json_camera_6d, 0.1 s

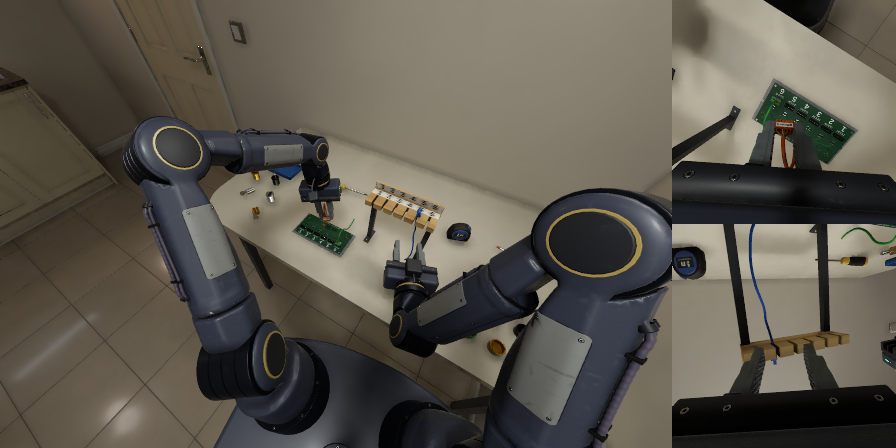R 183 60 618, 18 -64 75, -98 -14 11, 44. L -30 -28 751, 14 69 71, -98 1 19, 20. Camera 733, 0 -63 -78
{"right": {"position": [0.183, 0.060, 0.618], "rotation": [-0.032, 0.753, 0.657, -0.983, -0.141, 0.114], "gripper": 0.044}, "left": {"position": [-0.030, -0.028, 0.751], "rotation": [-0.129, 0.722, -0.680, -0.981, 0.007, 0.193], "gripper": 0.020}}

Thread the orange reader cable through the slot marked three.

{"right": {"position": [0.183, 0.060, 0.618], "rotation": [-0.032, 0.753, 0.657, -0.983, -0.141, 0.114], "gripper": 0.044}, "left": {"position": [-0.007, -0.022, 0.718], "rotation": [0.021, 0.613, -0.790, -0.981, 0.166, 0.103], "gripper": 0.000}}
